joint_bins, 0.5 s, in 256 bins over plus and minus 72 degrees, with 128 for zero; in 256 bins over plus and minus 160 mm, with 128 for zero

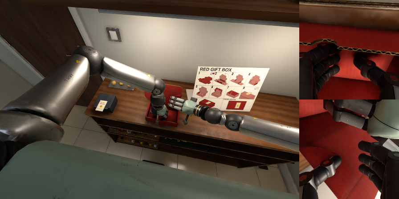R joints 63 58 -105 114 5 -7 19, 527 -60 133, 49 76 -43, -41 64 66, 28, tips 0 -22 144, 23 24 147, 0 24 147, -23 24 147. L joints 85 14 -117 97 -57 -15 79, 479 15 20, 13 -8 -99, 4 100 -8, 22, tips 0 16 142, 23 -19 144, 0 -23 146, -23 -23 146. Torso joints 840. Base. Head 11 55. Camera 123 12 706, 56 11 -82, 19 -98 0

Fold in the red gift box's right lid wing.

133 133 126 130 118 139 120 66 128 125 129 128 128 128 128 128 128 128 128 128 128 128 128 128 128 128 128 62 128 128 128 128 128 128 128 128 128 128 128 128 128 128 128 128 128 128
